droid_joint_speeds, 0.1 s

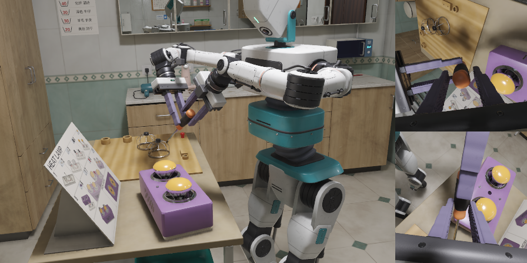R joints 103 60 -95 114 -59 66 -56, 408 -123 259, -2 57 -82, 97 22 14, 31. L joints 96 32 -85 122 -99 52 -75, 396 -87 285, 22 -68 -70, -6 71 -70, 50. Torso joints 389. Base. Camera 955 1045 625, -44 -85 -30, -88 47 -4

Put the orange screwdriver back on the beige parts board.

[0.00, 0.00, 0.00, 0.00, 0.00, 0.00, 0.00, 0.99, 0.16, 0.34, 0.23, 0.17, 0.45, 0.16, -0.21, 0.61, 0.000, 0.000, 0.000, 0.00]
